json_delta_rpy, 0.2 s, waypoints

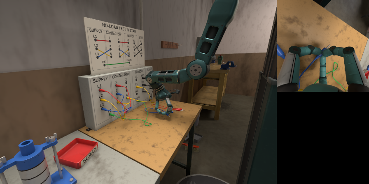R 318 -5 37, -40 34 -85, 24 93 26, 7, tips 0 -13 137, 7 4 133, -13 7 137. Base. Camera 47 667 381, 56 -79 -27, -82 -57 -4

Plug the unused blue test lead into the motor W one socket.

{"arm": {"position": {"x": -2.4, "y": 2.1, "z": 8.5}, "rotation": {"roll": -0.3, "pitch": -5.6, "yaw": 1.0}, "grip": 0.00, "thumb": {"thumb_x": 0.0, "thumb_y": 4.9, "thumb_z": -3.1}, "index": {"index_x": 0.1, "index_y": -0.4, "index_z": 0.4}, "middle": {"middle_x": 6.0, "middle_y": -3.0, "middle_z": -4.3}}, "base": {"forward": 0.2, "left": 0.0, "turn_left": 0.0}}
